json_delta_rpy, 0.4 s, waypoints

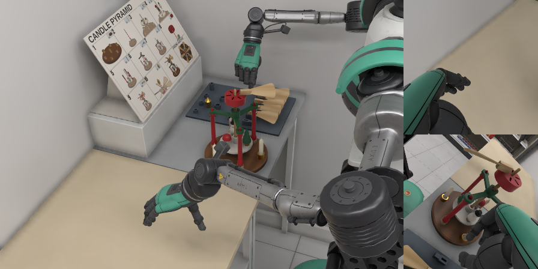R 419 -307 177, 0 0 -100, -4 100 0, 9, tips 15 30 124, 15 64 125, 7 43 74, -10 40 66, -21 39 59. L 406 359 227, -1 -1 -100, -100 0 1, 96, tips 15 12 123, 21 -106 124, 4 -106 125, -13 -107 122, -28 -104 102. Base. Camera 45 1028 1075, 31 -72 -62, -93 -35 -6

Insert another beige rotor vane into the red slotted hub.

{"right": {"position": {"x": 4.6, "y": -31.1, "z": -90.2}, "rotation": {"roll": -0.5, "pitch": -0.2, "yaw": -4.7}, "grip": 0.09, "thumb": {"thumb_x": 0.0, "thumb_y": -0.2, "thumb_z": 0.0}, "index": {"index_x": -0.1, "index_y": -0.1, "index_z": 0.0}, "middle": {"middle_x": -0.1, "middle_y": 0.1, "middle_z": 0.2}, "ring": {"ring_x": 0.0, "ring_y": 0.0, "ring_z": 0.2}, "little": {"little_x": 0.2, "little_y": 0.0, "little_z": 0.0}}, "left": {"position": {"x": 0.0, "y": -0.1, "z": 0.0}}}
